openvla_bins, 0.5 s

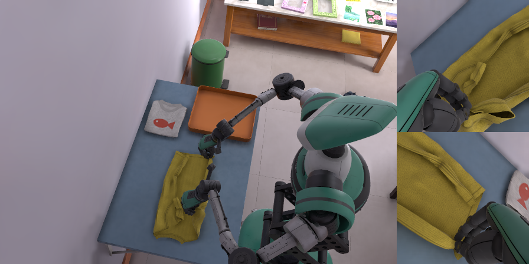R 52 113 1953, 21 62 76, -96 -3 29, 0, tips 15 43 123, 21 55 126, 4 52 124, -13 48 122, -28 51 109. L -11 305 1732, 22 61 76, 95 2 -30, 0, tips 15 -47 121, 21 -54 125, 4 -54 125, -12 -51 122, -28 -53 109. Base. Camera 1705, 4 -58 -81

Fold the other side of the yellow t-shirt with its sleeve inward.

119 128 131 125 139 121 0 128 128 128 128 128 128 128 128 128 128 128 128 128 128 128 97 128 139 127 138 122 0 128 127 128 128 128 128 128 128 128 128 128 128 128 128 128 128 128 128
